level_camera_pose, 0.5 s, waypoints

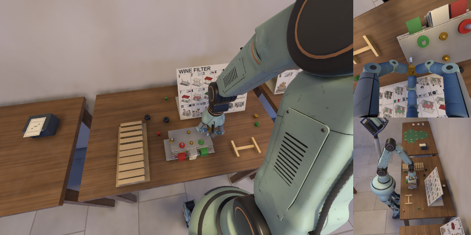R 149 596 333, 1 100 1, -77 0 64, 16, tips 0 -18 132, 14 8 132, -12 7 132. Base. Head -10 56. Camera 754, 0 83 56, 100 0 0
R537649333501600501423500564016t500500500i500500500m500500500 B500500500 E500500

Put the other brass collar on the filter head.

R538652332501600501423500564002t500504498i493496496m507497496 B501499500
